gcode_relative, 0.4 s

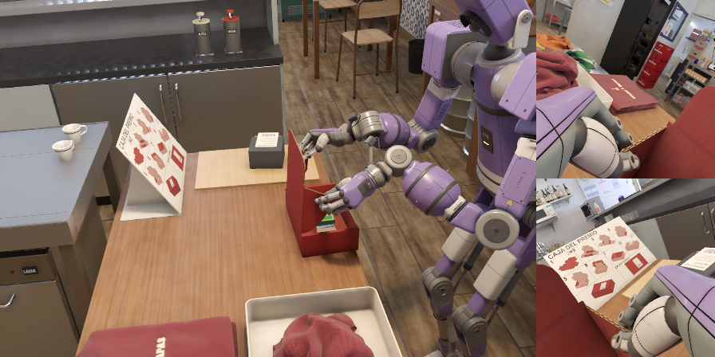R 518 -209 1002, 80 30 -52, 38 -92 5, 0, tips 17 38 124, 21 52 126, 7 51 125, -12 45 121. L 544 34 1001, 72 -47 -51, -57 -82 -4, 0, tips 17 -40 124, 21 -54 127, 4 -51 124, -12 -47 121. Base. Camera 930 1112 1764, -19 -84 -52, -96 26 -6

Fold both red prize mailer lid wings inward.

T1 G91 G1 X-16.3 Y9.5 Z-15.6 A0.2 B-5.3 C-4.6 S0.4
T1 M100 (middle) 0.4 -1.0 -0.8
T2 G91 G1 X-18.5 Y-6.6 Z-16.1 A-1.0 B-5.1 C4.5 S0.0
